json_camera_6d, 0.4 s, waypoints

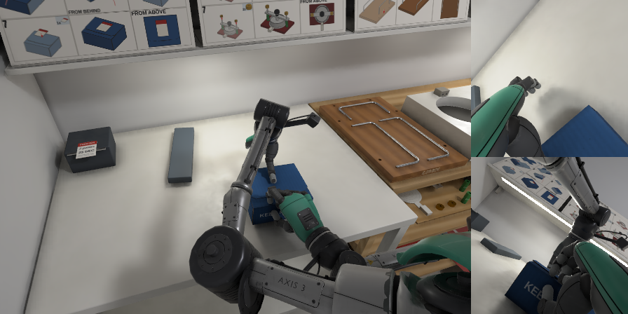R 83 116 705, -41 -1 91, -29 -95 -14, 7, tips 17 32 106, 18 63 108, 6 44 74, -10 40 66, -21 39 60. L 88 34 823, 2 89 45, 9 44 -89, 96, tips 15 36 106, 21 -130 107, 4 -130 108, -12 -131 104, -31 -125 84. Base. Camera 1406, 0 -77 -63
{"right": {"position": [0.083, 0.116, 0.705], "rotation": [-0.862, 0.326, -0.387, -0.294, -0.945, -0.142], "gripper": 0.007, "thumb": [0.017, 0.032, 0.106], "index": [0.018, 0.063, 0.108], "middle": [0.006, 0.044, 0.074], "ring": [-0.010, 0.040, 0.066], "little": [-0.021, 0.039, 0.060]}, "left": {"position": [0.088, 0.034, 0.823], "rotation": [0.996, -0.057, 0.069, 0.088, 0.443, -0.892], "gripper": 0.096, "thumb": [0.015, 0.036, 0.106], "index": [0.021, -0.130, 0.107], "middle": [0.004, -0.130, 0.108], "ring": [-0.012, -0.131, 0.104], "little": [-0.031, -0.125, 0.084]}, "base": [0.000, 0.000, 0.000]}

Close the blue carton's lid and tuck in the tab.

{"right": {"position": [0.083, 0.118, 0.710], "rotation": [-0.864, 0.325, -0.385, -0.295, -0.946, -0.136], "gripper": 0.005, "thumb": [0.018, 0.032, 0.106], "index": [0.018, 0.059, 0.107], "middle": [0.006, 0.044, 0.074], "ring": [-0.010, 0.040, 0.066], "little": [-0.022, 0.039, 0.059]}, "left": {"position": [0.088, 0.036, 0.821], "rotation": [0.996, -0.057, 0.068, 0.087, 0.443, -0.892], "gripper": 0.096, "thumb": [0.015, 0.036, 0.106], "index": [0.021, -0.130, 0.107], "middle": [0.004, -0.130, 0.108], "ring": [-0.012, -0.130, 0.104], "little": [-0.031, -0.125, 0.084]}, "base": [0.000, 0.000, 0.000]}
